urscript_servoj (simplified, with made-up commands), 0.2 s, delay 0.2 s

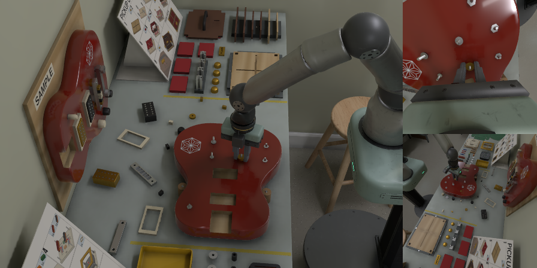R joints -53 37 -47 119 41 42 86, 465 117 72, 0 0 -100, -96 28 0, 19. Torso joints 506. Base. Camera 457 1173 1207, 8 -70 -70, -100 -10 -2
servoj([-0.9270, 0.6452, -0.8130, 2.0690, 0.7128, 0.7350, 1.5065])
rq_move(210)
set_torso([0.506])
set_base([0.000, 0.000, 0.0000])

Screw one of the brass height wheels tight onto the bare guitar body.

servoj([-1.0543, 0.7454, -0.9949, 2.0700, 0.8799, 0.8298, 2.2639])
rq_move(254)
set_base([0.000, 0.000, 0.0001])
